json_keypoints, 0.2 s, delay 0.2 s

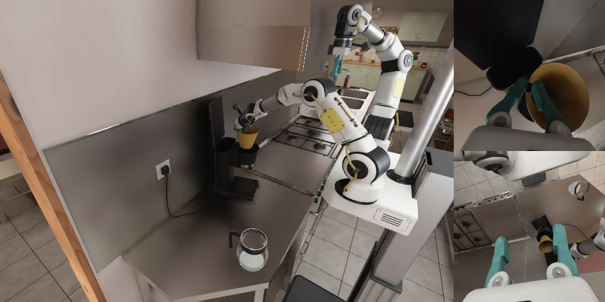R 258 -107 743, 0 0 -100, 0 100 0, 72. L 649 -16 427, 61 -36 -70, -50 -86 0, 6. Camera 79 906 900, 50 -72 -49, -82 -57 1
{"right": {"points": [258.2, -107.4, 863.1, 258.0, -153.3, 743.0, 258.1, -61.3, 743.1]}, "left": {"points": [576.0, 27.2, 511.8, 642.9, -27.1, 427.2, 656.1, -4.3, 427.2]}}

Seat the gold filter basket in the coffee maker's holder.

{"right": {"points": [258.6, -107.2, 863.0, 258.5, -153.2, 743.0, 258.5, -61.2, 743.0]}, "left": {"points": [575.6, 27.7, 493.0, 644.0, -23.6, 408.3, 654.0, -6.3, 408.3]}}
